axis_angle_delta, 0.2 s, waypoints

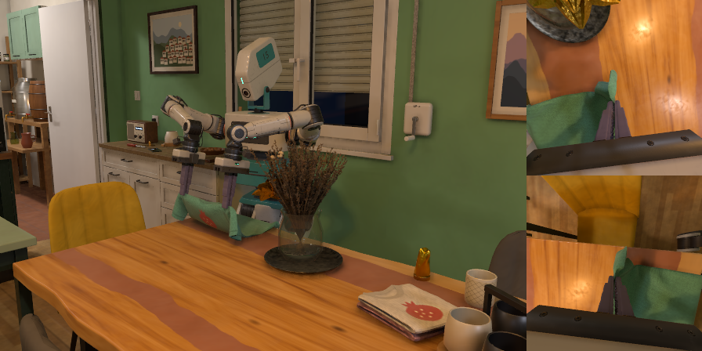R 537 -51 901, 20 -5 -98, -95 25 -20, 4. L 602 208 901, 19 -5 -98, 95 -25 20, 4. Base. Camera 1922 1197 1342, -83 -52 -20, -53 85 0

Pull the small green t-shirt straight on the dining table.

right position: 1.4 -0.4 -1.7; rotation: -0.18 -0.98 0.10 1.1; gripper: 0.2
left position: 1.5 -0.4 -1.7; rotation: -0.49 -0.87 -0.01 1.5; gripper: 0.1
base: 0.0 0.0 0.0
